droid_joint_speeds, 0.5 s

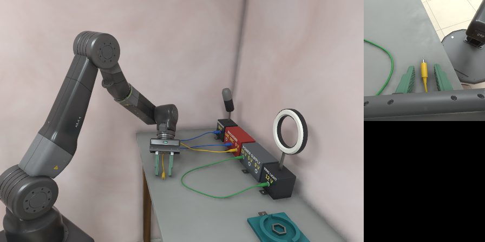R joints 2 42 89 -24 84 152, 443 -166 837, -54 -38 -75, -58 82 0, 36. Torso joints 325. Base. Camera -183 -654 1373, 77 52 -39, 58 -81 6

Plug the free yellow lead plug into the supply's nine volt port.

[0.00, 0.00, -0.01, 0.00, 0.01, 0.00, 1.00, 0.000, 0.000, 0.000, 0.000]
